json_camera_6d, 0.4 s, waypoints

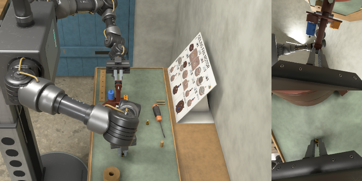R -59 281 1545, -4 73 69, 98 -12 18, 14. L -78 -46 1549, 5 68 -73, 100 -1 6, 11. Base. Camera 1294, 4 -73 -69
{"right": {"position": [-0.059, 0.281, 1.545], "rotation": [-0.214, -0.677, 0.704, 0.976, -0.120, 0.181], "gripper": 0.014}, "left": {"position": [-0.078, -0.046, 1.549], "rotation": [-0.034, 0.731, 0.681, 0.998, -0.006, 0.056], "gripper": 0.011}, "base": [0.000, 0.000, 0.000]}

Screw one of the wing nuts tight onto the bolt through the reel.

{"right": {"position": [-0.059, 0.260, 1.529], "rotation": [-0.203, -0.734, 0.648, 0.978, -0.122, 0.168], "gripper": 0.000}, "left": {"position": [-0.078, -0.046, 1.549], "rotation": [-0.421, 0.681, 0.600, 0.906, 0.280, 0.318], "gripper": 0.000}, "base": [0.000, 0.000, 0.001]}
